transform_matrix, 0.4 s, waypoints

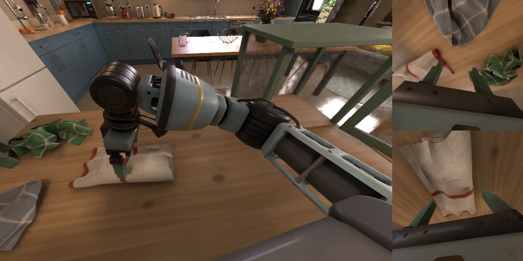R 485 110 887, 4 26 -97, -98 17 1, 110. L 517 371 938, 12 -15 -98, 77 64 -1, 66. Base. Head -15 45. Camera 226 -21 1200, 68 -18 -71, -26 -97 0
right matrix: -0.169 -0.985 0.037 0.485 -0.950 0.173 0.259 0.110 -0.261 0.008 -0.965 0.887; gripper: 0.110
left matrix: -0.633 0.765 0.118 0.517 0.750 0.643 -0.152 0.371 -0.192 -0.008 -0.981 0.938; gripper: 0.066
base: 0.000 0.000 0.000
head: -0.262 0.785

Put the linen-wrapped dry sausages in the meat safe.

right matrix: -0.175 -0.983 0.047 0.485 -0.950 0.181 0.256 0.128 -0.260 0.000 -0.966 0.861
